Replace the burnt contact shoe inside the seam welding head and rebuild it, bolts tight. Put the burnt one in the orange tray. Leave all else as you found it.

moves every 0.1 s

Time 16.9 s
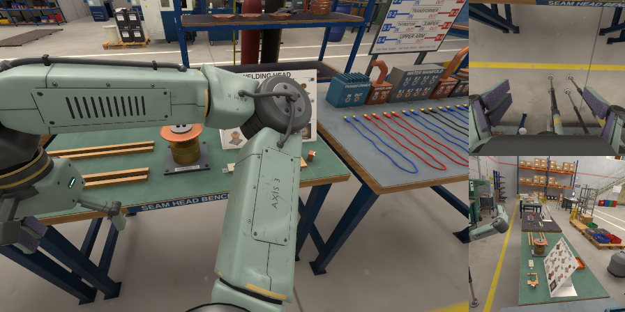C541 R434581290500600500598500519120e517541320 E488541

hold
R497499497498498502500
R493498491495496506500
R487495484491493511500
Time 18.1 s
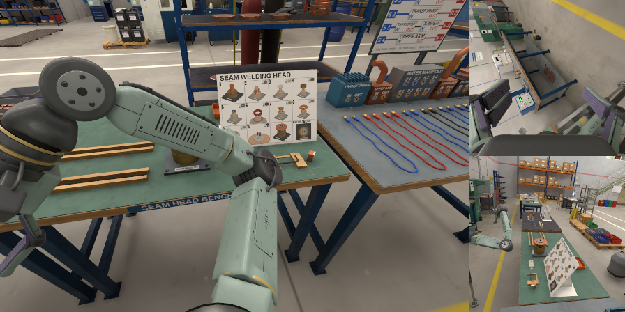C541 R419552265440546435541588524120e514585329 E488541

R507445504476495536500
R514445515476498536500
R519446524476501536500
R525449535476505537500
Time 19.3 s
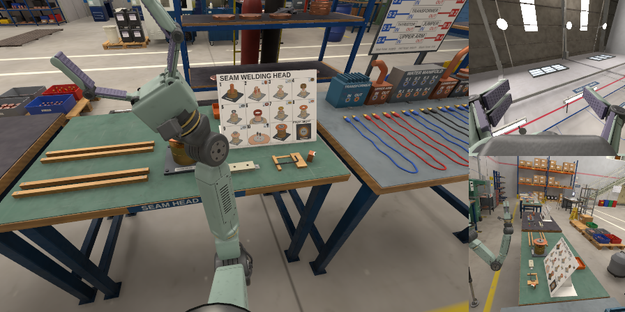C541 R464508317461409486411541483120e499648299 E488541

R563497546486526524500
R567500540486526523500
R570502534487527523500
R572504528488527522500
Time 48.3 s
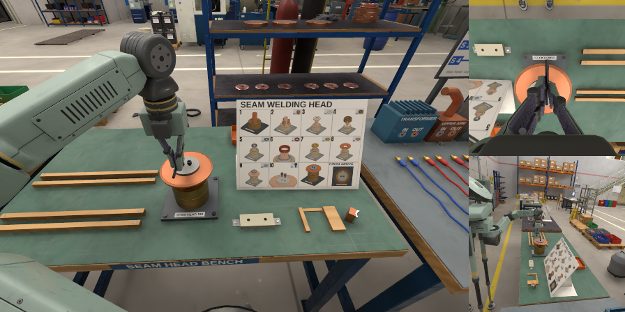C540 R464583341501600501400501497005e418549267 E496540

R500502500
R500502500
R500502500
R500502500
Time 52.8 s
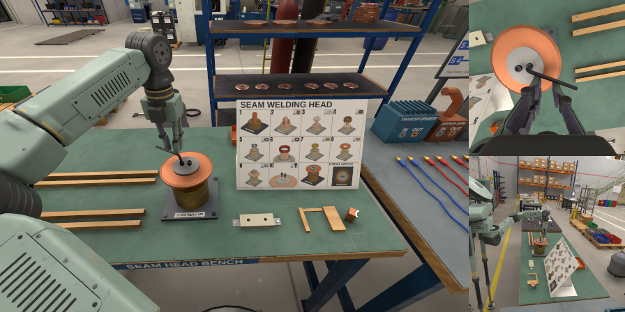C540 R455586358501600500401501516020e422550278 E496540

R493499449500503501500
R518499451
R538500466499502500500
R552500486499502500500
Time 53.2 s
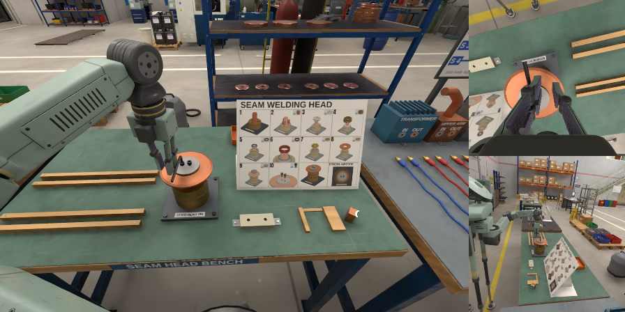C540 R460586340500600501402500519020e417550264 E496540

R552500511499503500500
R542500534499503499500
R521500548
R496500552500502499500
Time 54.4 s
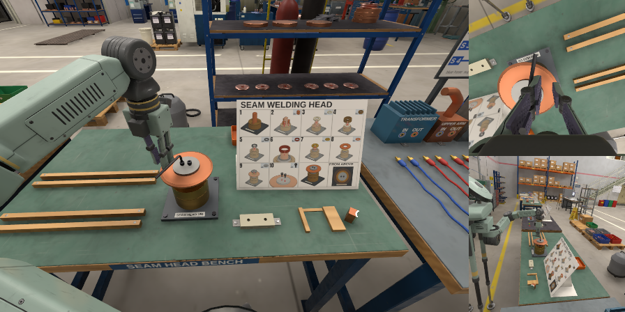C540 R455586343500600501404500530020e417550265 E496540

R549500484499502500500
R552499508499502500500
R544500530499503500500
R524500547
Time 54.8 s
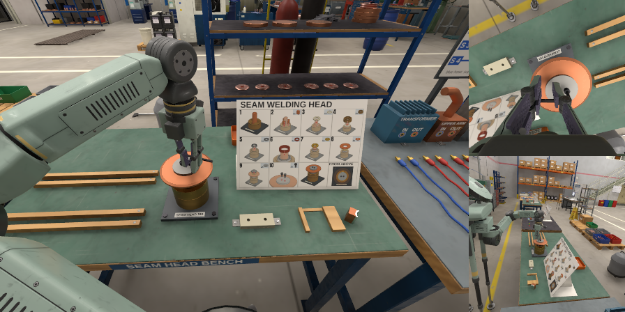C540 R475585344499600500406499533020e422546275 E496540

R498500551500502499500
R475500547500502499500
R456501529500502500500
R447500506501503500500
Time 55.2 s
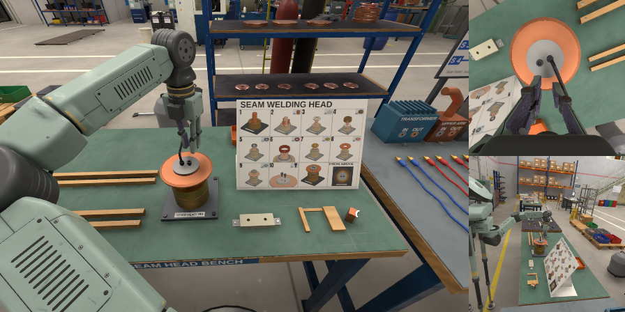C540 R467585362500600499406501535020e427548285 E496540

R451500481
R463499461501502500500
R482500454500502501500
R500500458500502501500
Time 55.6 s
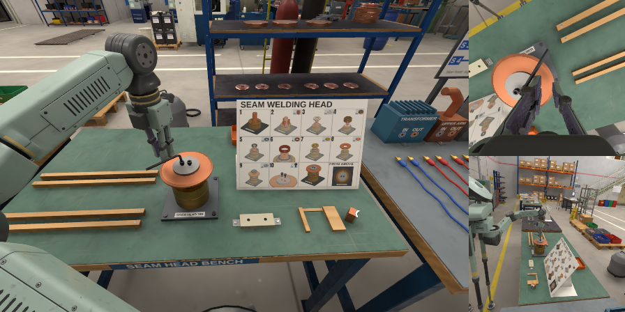C540 R452585350500600500408500538020e418550269 E496540

R508497473
R504491490
R503486499500500499500
R510483496502500498500
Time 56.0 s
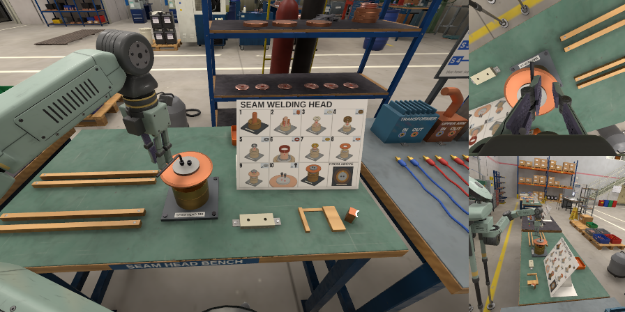C540 R454582343500600501408500539020e417548264 E496540

R515487493504500498500
R516495494505500498500
R512501496504500498500
hold
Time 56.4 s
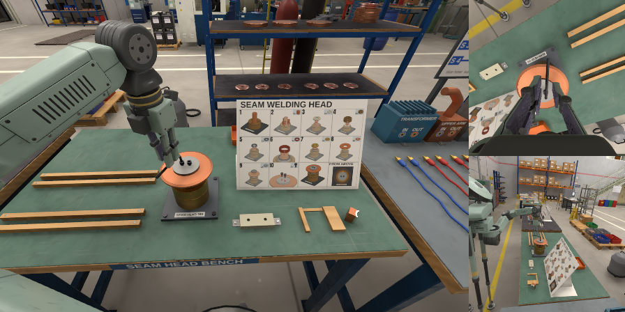C540 R460579340503600507408500539020e417548261 E496540

R501501500501500499500
hold
R500500500
hold
hold
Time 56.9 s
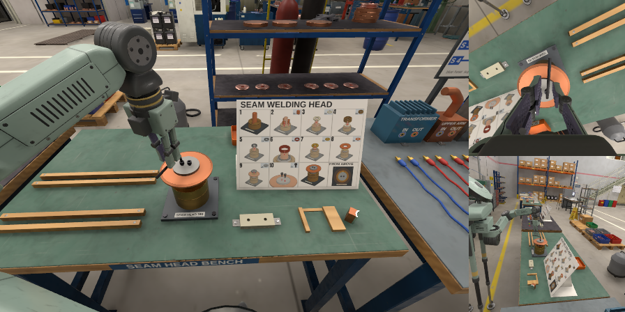C540 R460579340504600508408500539020e416548261 E496540

hold
R499510501499503500500
R498517502499505500480
R499514502499504500500
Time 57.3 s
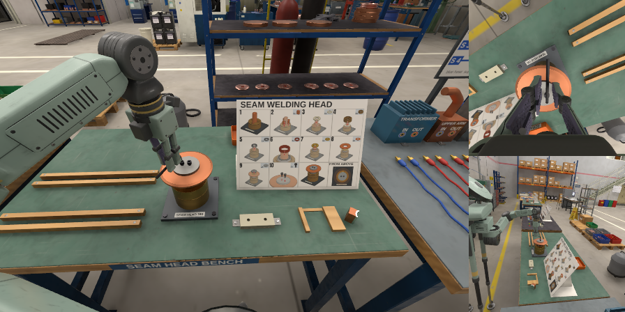C540 R459583341504600507410500544017e416550261 E496540

hold
hold
hold
hold
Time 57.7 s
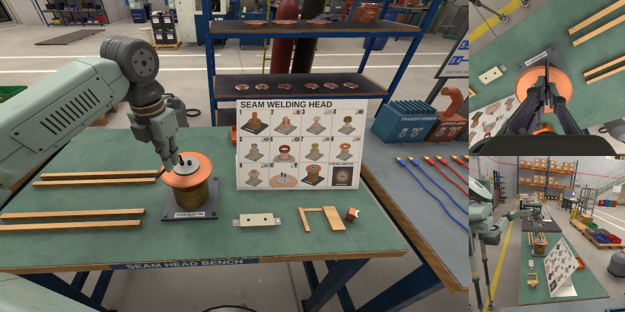C540 R459584341504600507410501544005e416551262 E496540

R501500500500498500500
R504499499499488501500
R508499498498477501500
R513498499497464501500
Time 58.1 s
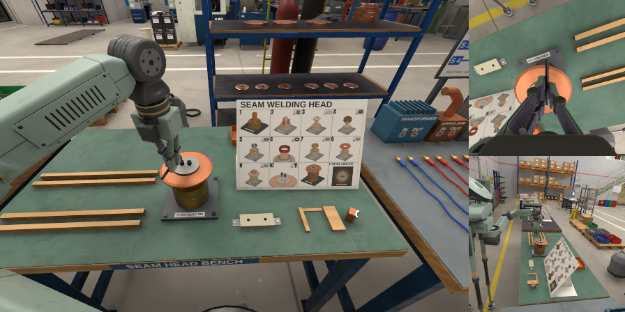C540 R462584340501600505402500522005e417548262 E496540

R517498500497454500500
R518498503497449499500e511483511
R516498506497449499500e508492515
R515499509498450498500e506500518
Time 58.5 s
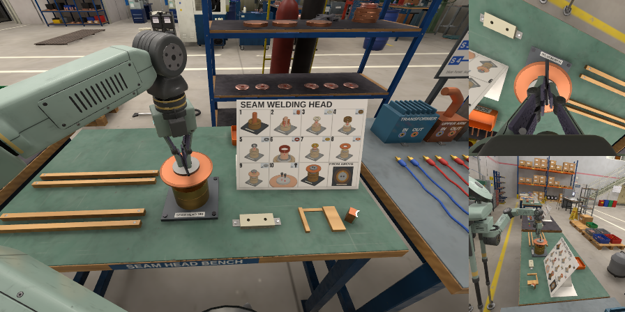C540 R469583342500600500413500450005e422540266 E496540

R513500511500450499500e506499515
R511500513500449500500e506500516
R509499514500451500500e506501516
R505500512500461500500e503505514
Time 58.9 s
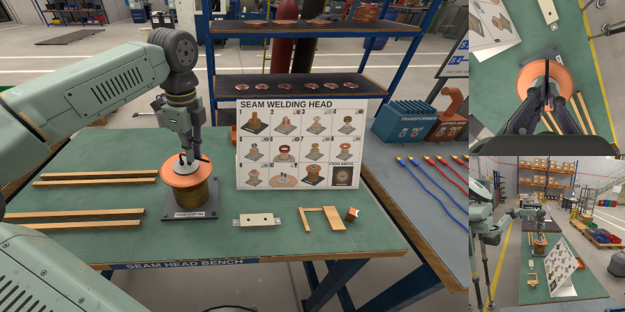C540 R474583347500600499467500406005e424540273 E496540

R503500509500471500500e503502509
R501500505501485500500
hold
hold
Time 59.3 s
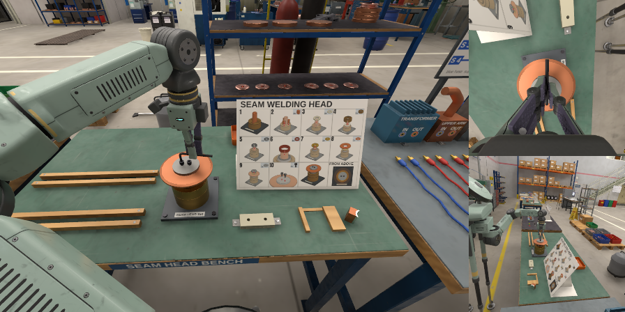C540 R474583349500600500485500401005e425540275 E496540

hold
hold
R500497500
R500495500
R501493500
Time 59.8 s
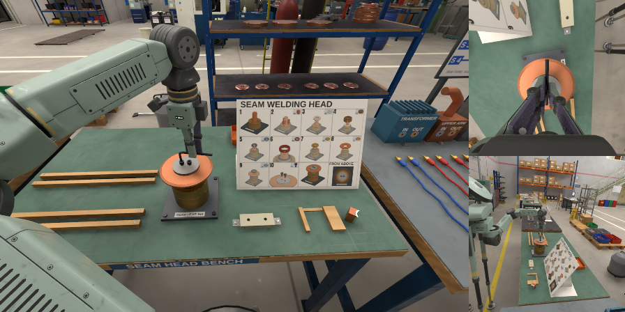C540 R474581349500600500485500401005e425540275 E496540

R504493498500502500500
R520494490500512500500
R537496480500523500500
R548497474499530501500
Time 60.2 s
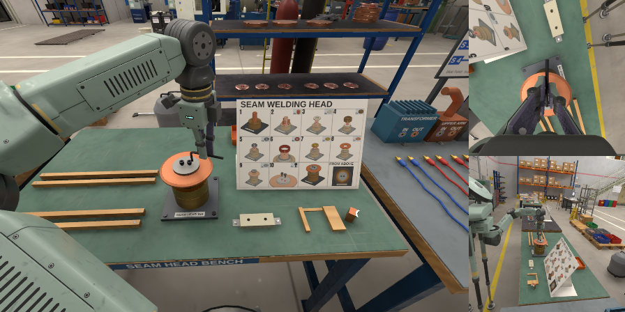C540 R485579343500600501463501407005e426539276 E496540

R551498473499532500500
R549503473499532500500
R548508471499532499500e507509522
R546515469500531499500e507512523
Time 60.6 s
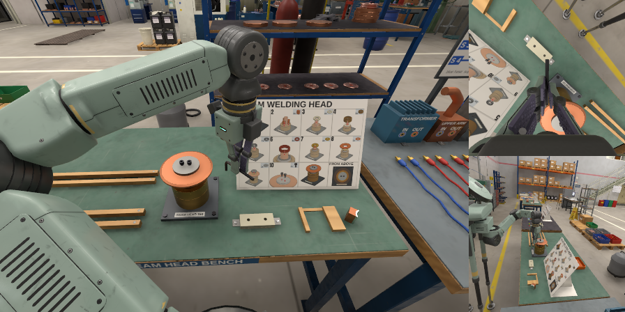C540 R505581331499600500425500433005e430540284 E496540

R542521470500530499500e508514524
R541527469499531499500
R539529470499529499500
R531534475500525500500
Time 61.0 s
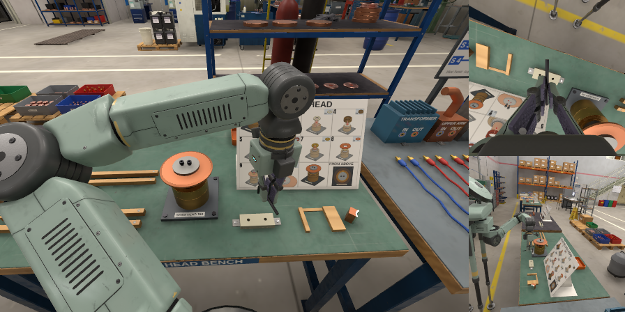C540 R522593318500600500404500471005e435545295 E496540

R521538482500521500500
R509542490499516499500
R500544496499512499500
R497539499500508499500
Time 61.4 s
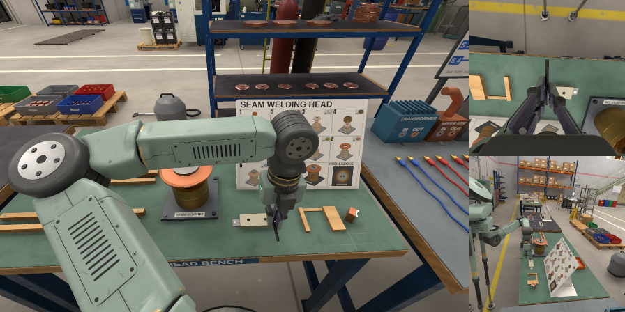C540 R525611314500600499400500493005e436554301 E496540

R497528499501506499500e496520502
R498515499e498512501
R499505500500501500500
hold
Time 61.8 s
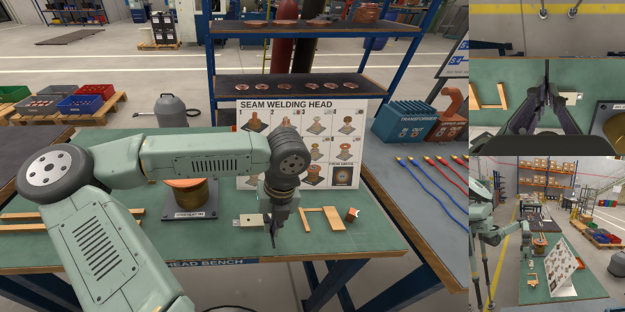C540 R524617314500600500400500497005e435559301 E496540

hold
hold
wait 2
R500502505
R499504510499499500500
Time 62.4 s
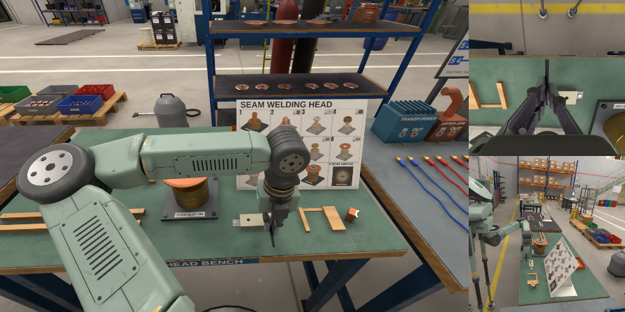C540 R524617316500600499400500497005e435559301 E496540

R499505509
R500504505500500500500
R501504502
R500506500
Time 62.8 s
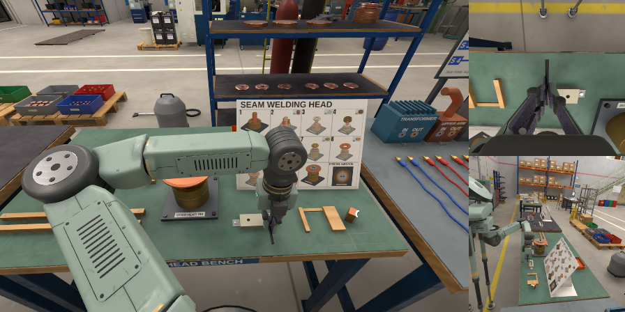C540 R524619318500600499400500497005e435560302 E496540

R500507499502500500500
R500506499505500500500
R500506498508500500500
R500506497509500500500
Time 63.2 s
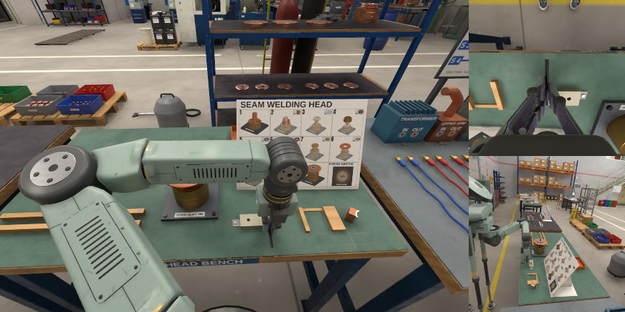C540 R524622317500600507400500497005e434560302 E496540

R500504497507500500500
hold
hold
hold
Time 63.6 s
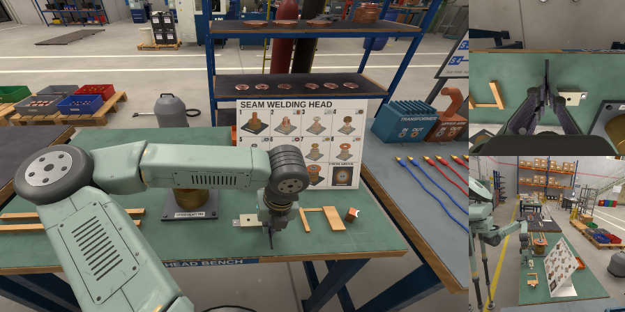C540 R524623316500599512400501497005e434559301 E496540

R500501500499500500514
hold
hold
hold
